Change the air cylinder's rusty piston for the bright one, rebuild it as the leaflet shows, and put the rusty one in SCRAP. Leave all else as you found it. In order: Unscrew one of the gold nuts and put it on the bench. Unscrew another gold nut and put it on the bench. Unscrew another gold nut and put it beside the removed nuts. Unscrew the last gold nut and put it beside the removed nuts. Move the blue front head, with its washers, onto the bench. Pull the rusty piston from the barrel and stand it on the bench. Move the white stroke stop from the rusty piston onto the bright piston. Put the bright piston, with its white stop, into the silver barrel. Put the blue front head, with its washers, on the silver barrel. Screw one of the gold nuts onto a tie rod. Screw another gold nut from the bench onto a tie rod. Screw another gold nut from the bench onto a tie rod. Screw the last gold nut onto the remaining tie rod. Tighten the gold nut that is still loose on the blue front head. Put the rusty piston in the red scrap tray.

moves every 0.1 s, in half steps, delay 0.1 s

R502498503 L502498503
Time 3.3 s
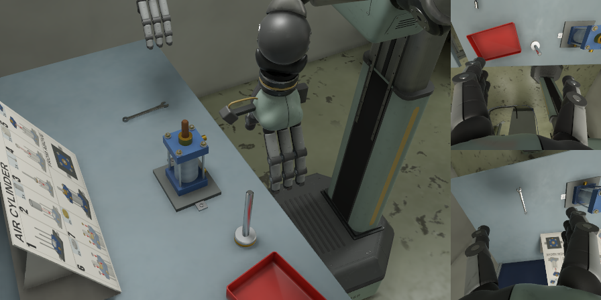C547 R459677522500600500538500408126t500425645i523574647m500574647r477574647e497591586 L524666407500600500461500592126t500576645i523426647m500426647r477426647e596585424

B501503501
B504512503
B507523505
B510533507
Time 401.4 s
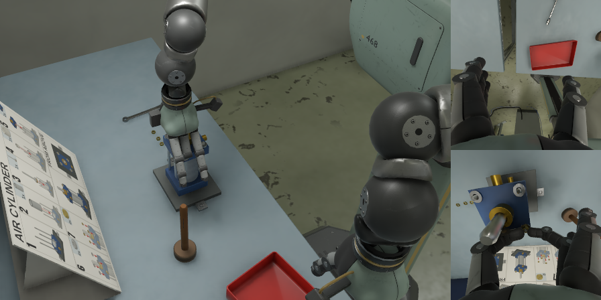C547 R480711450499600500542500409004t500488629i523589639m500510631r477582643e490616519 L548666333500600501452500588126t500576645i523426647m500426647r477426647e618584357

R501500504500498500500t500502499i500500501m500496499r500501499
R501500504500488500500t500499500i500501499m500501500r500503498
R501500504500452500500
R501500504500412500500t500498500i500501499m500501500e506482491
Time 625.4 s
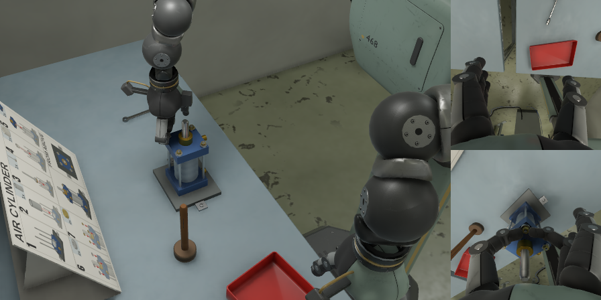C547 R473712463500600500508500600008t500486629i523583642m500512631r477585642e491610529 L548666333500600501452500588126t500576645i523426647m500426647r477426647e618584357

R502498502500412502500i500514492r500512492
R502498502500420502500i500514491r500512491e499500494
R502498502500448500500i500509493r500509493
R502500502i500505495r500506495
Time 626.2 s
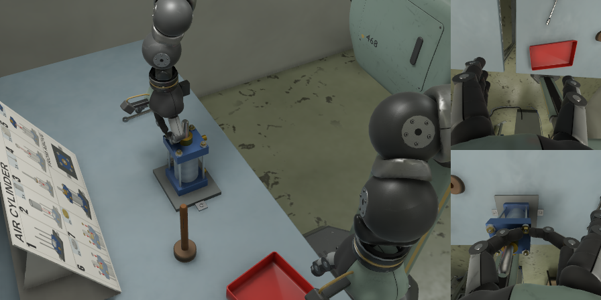C547 R473712463500600500446500584008t500486629i523601630m500512631r477602630e492608528 L548666333500600501452500588126t500576645i523426647m500426647r477426647e618584357

hold
Rt500500499m500499499
Rt500502498i500497502m500494496r500502498
Ri500496503r500501499
R502500502500508500500t500503498i500494505r500501500
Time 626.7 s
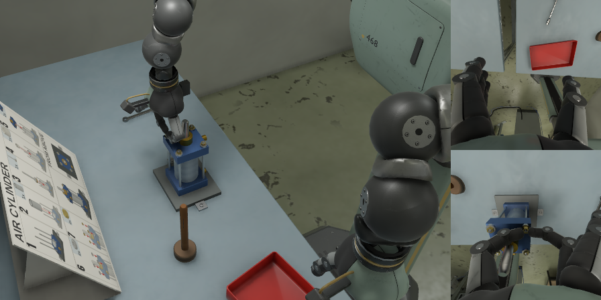C547 R473712463500600500446500584005t500488629i523601630m500511631r477598633e492608528 L548666333500600501452500588126t500576645i523426647m500426647r477426647e618584357

R502500502500546500500t500504498i500495504m500493497r500499500
R502500502500586500500i500494504m500492496r500499501
R502500502500606500500t500505498i500494505r500495503
R502500502500612500500t500505497i500494504m500491495r500493505
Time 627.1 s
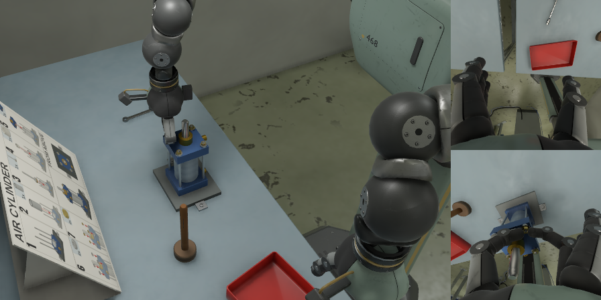C547 R473712463500600500488500599005t500488629i523594635m500511631r477597634e491611529 L548666333500600501452500588126t500576645i523426647m500426647r477426647e618584357

R502500502500610500500t500506497i500493504m500490495r500495504e495520497
R502500502500608500500t500506496i500495503m500489494r500493504
R502500502500610500500t500507496i500494504m500488493r500496503e496514497
R502500502500602498500i500494503e500500492
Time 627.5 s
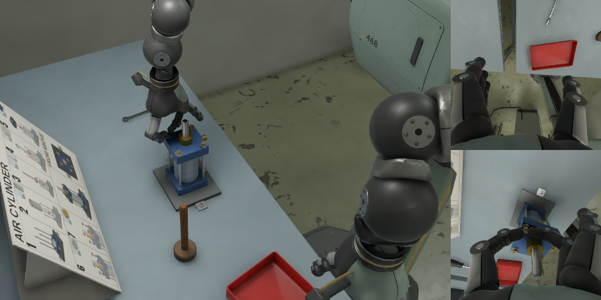C547 R473712463500600500566501575005t500488629i523588640m500511631r477588640e489615531 L548666333500600501452500588126t500576645i523426647m500426647r477426647e618584357

R502500502500564498500i500494503m500487492r500497502
R502500502500522500500i500495502r500499500
Ri500496502
Rr500499500
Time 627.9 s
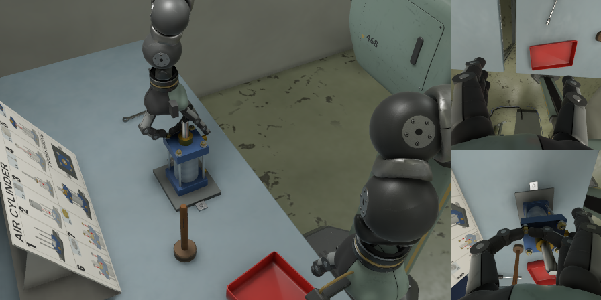C547 R473712463500600500590500544005t500488629i523581644m500511631r477586642e489615531 L548666333500600501452500588126t500576645i523426647m500426647r477426647e618584357

Rt500506497m500490495r500498501
R502500502500498500500t500502499i500501500m500496498r500499501
R502500502500490500500t500499500i500502499m500501500r500501500
R502500502500458500500r500501500
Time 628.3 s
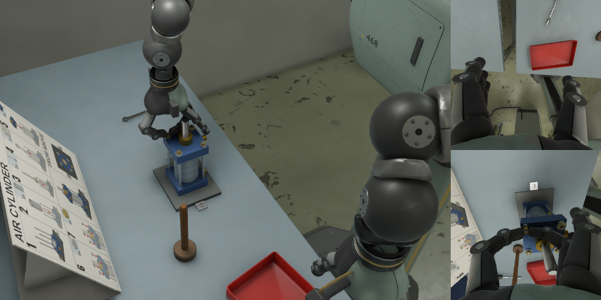C547 R473712463500600500589500546005t500488629i523579644m500511631r477585642e489615531 L548666333500600501452500588126t500576645i523426647m500426647r477426647e618584357

R502500502500424500500t500499500e504484489
R502500502500408500500t500499500m500501500
R502498500498406502500
R502498500498404502500
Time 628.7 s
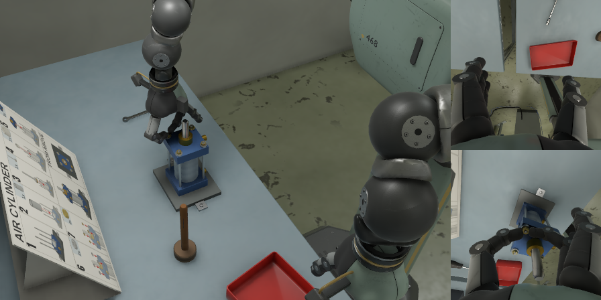C547 R473712463500600500550500587007t500487629i523580644m500512631r477586642e490612530 L548666333500600501452500588126t500576645i523426647m500426647r477426647e618584357

R502498502500406500500
R502498502500406500500e507480485
R500498502500412502500e502496492
R502498502500446500500i500503499r500502499
